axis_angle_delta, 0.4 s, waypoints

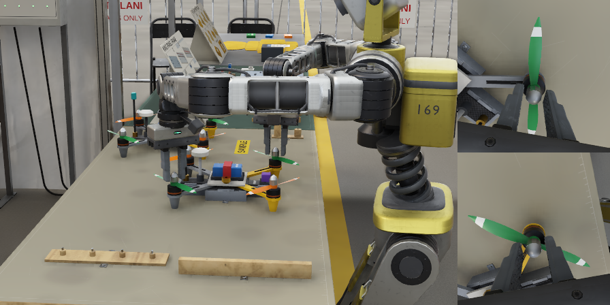R 301 -188 81, 0 0 -100, -100 -2 0, 30. L 490 76 82, 0 0 -100, 74 67 0, 27. Base. Camera -35 1641 619, 23 -93 -28, -97 -25 0

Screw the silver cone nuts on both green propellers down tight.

right position: 0.0 0.0 0.0; rotation: 0.00 0.02 1.00 1.7; gripper: 2.9
left position: 0.0 0.0 0.0; rotation: 0.01 0.01 1.00 2.2; gripper: 2.9
